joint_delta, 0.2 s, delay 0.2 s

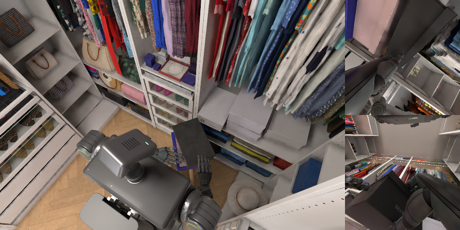R joints -11 -3 61 -33 85 25, 417 -108 755, 82 57 2, -4 3 100, 107, tips 17 -10 147, 24 120 150, 5 110 151, -15 110 145, -33 113 127. L joints -12 1 74 113 -95 45, 332 88 823, -9 -56 83, -38 78 49, 35, tips 66 -123 88, 31 -171 115, 5 -182 121, -21 -172 116, -47 -143 105. Torso joints 778. Camera -23 -242 2107, 42 31 -86, 52 -85 -5

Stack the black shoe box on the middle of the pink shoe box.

R535506409510547466485t504535504i499487503m501490499r500500500l500500500 L521504432500486452501i501498495m500500500r500500500l500497496
